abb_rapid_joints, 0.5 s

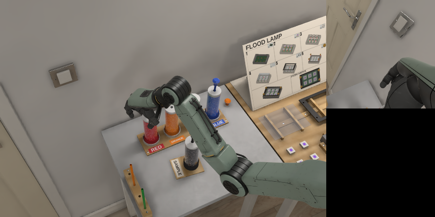R joints -38 36 101 4 -98 -4, 584 430 253, 4 3 -100, 72 69 5, 39, tips 20 18 149, 20 99 150, 8 53 89, -13 48 80. Torso joints 660. Camera -217 495 1339, 60 -11 -79, -21 -98 -2
MoveAbsJ [-37.5,36.5,101.2,4.0,-98.0,-4.3], vmax, fine, tool0;
g_MoveTo 38.8;
Set_thumb [19.6,17.8,148.9];
Set_index [19.6,98.6,150.4];
Set_middle [8.1,52.7,89.4];
Set_ring [-13.4,48.3,79.6];
Set_torso [659.7];

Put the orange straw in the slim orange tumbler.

MoveAbsJ [-48.3,29.5,110.5,2.4,-98.8,-1.9], vmax, fine, tool0;
g_MoveTo 20.0;
Set_thumb [20.0,31.3,147.9];
Set_index [20.2,82.1,149.4];
Set_middle [8.2,52.7,88.7];
Set_ring [-13.4,48.3,79.7];
